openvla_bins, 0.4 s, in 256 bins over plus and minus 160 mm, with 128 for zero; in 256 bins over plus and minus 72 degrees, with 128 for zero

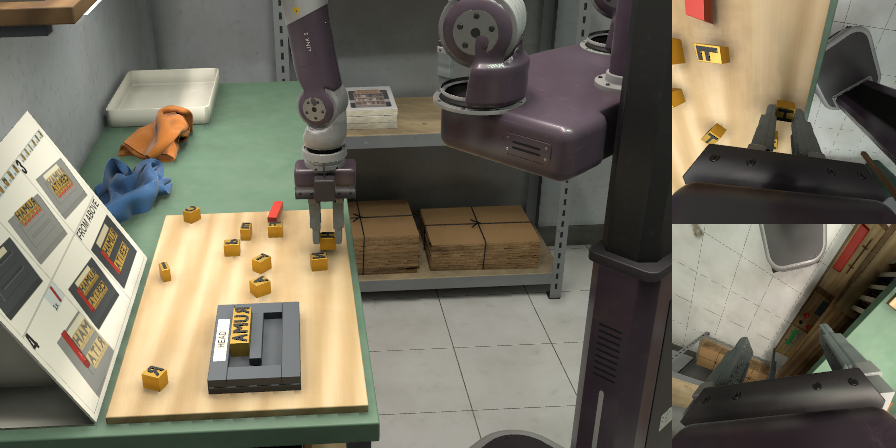R 242 -272 1626, 2 90 44, -73 32 -61, 94. L -14 16 1402, 3 90 44, 100 -2 -3, 25. Base. Camera 675, -2 -90 -44

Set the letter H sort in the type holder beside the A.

128 128 128 128 128 128 255 118 115 91 127 127 128 29 128 128 128
